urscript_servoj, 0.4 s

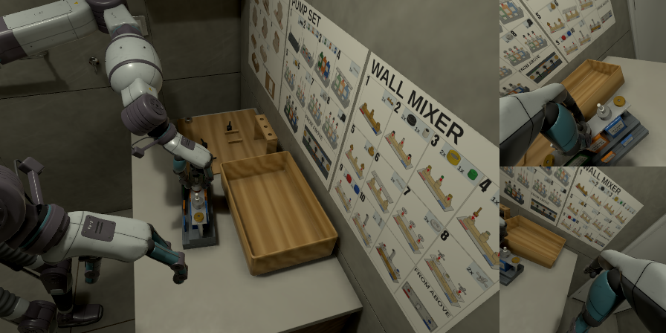R joints 61 60 -17 125 61 -99 38, 613 -354 1210, 1 0 -100, 100 0 1, 119, tips 21 -14 152, 30 130 154, 6 130 154. L joints 118 33 -111 112 55 -65 84, 696 11 1035, -2 1 -100, -99 11 2, 13, tips 22 -35 153, 23 -82 154, 8 -54 84. Torso joints 514. Camera 765 -637 1711, 10 72 -69, 99 -11 2
servoj([1.0678, 1.0551, -0.2886, 2.1755, 1.0561, -1.7248, 0.6673]) # right
rq_move(0) # right
set_thumb([0.021, -0.014, 0.152]) # right
set_index([0.030, 0.130, 0.154]) # right
set_middle([0.006, 0.130, 0.154]) # right
servoj([2.0681, 0.5815, -1.9325, 1.9597, 0.9639, -1.1396, 1.4686]) # left
rq_move(228) # left
set_thumb([0.022, -0.035, 0.153]) # left
set_index([0.023, -0.082, 0.154]) # left
set_middle([0.008, -0.054, 0.084]) # left
set_torso([0.514])

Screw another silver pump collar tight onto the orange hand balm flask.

servoj([1.0684, 1.0554, -0.2899, 2.1752, 1.0551, -1.7256, 0.6667]) # right
set_middle([0.006, 0.130, 0.155]) # right
servoj([2.0983, 0.6646, -1.9807, 1.8894, 1.2619, -0.7002, 0.6682]) # left
rq_move(255) # left
set_thumb([0.022, -0.046, 0.151]) # left
set_index([0.025, -0.072, 0.152]) # left
set_middle([0.008, -0.055, 0.079]) # left
